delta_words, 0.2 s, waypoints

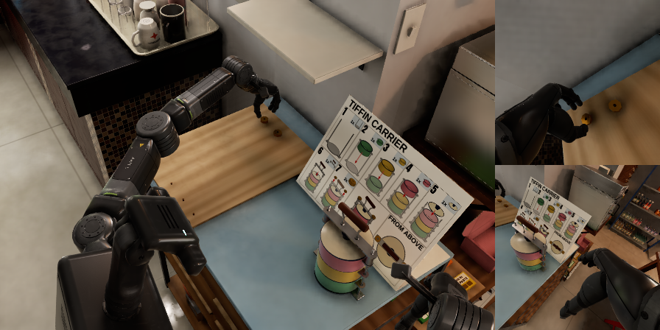R 319 832 435, -22 96 19, 66 0 75, 96, tips 15 -12 123, 21 106 124, 4 106 125, -13 107 122, -28 104 102. L 70 1032 1216, 0 100 -1, -78 0 -62, 38, tips 15 -20 124, 24 -73 126, 6 -73 126, -10 -40 66, -22 -39 60. Base. Camera 1088, 1 73 69, 100 -1 0

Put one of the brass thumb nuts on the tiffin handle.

R right 0 L left 1 down 9 near 1 open 1t500500500i500501500m500500500l500500500 B500500500
